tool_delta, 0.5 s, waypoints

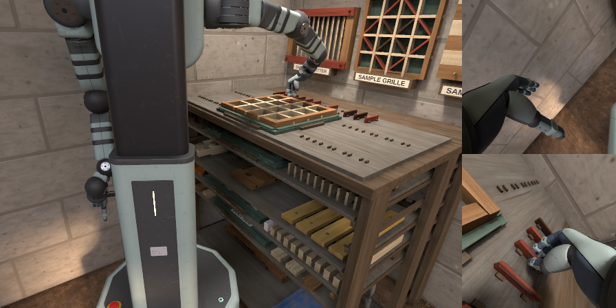R 301 291 1374, 1 100 0, -58 1 82, 3, tips 12 31 104, 20 46 106, 4 46 106, -8 34 51. L -479 660 935, -4 100 6, 51 7 -86, 81, tips 13 10 103, 18 -89 104, 3 -89 105, -11 -90 102. Base. Camera 1150, 1 40 92, 100 -3 0

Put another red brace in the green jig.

R500499486500500500497t503520492i498490496m500490495r500501497 L500500500 B500500500
